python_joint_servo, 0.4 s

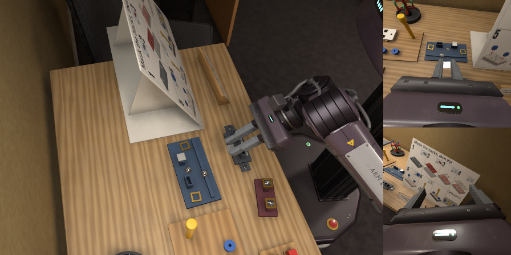R joints -27 65 54 140 -57 -2 -110, 468 -262 1169, 80 44 -41, 58 -73 36, 110. L joints 12 36 -28 133 -79 -88 -51, 455 170 953, 75 14 -65, 18 -98 0, 18. Torso joints 738. Base. Camera 626 519 1607, -11 -52 -85, -99 9 7
right.servo_j([-0.470, 1.127, 0.944, 2.443, -0.995, -0.035, -1.913])
right.gripper.move(0.110)
left.servo_j([0.216, 0.633, -0.481, 2.330, -1.373, -1.529, -0.889])
left.gripper.move(0.018)
torso.move(0.738)
base.move(0.000, 0.000, 0.000)

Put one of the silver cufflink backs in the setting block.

right.servo_j([-0.470, 1.130, 0.941, 2.440, -0.991, -0.036, -1.913])
left.servo_j([0.229, 0.721, -0.697, 2.393, -1.213, -1.627, -0.848])
left.gripper.move(0.015)
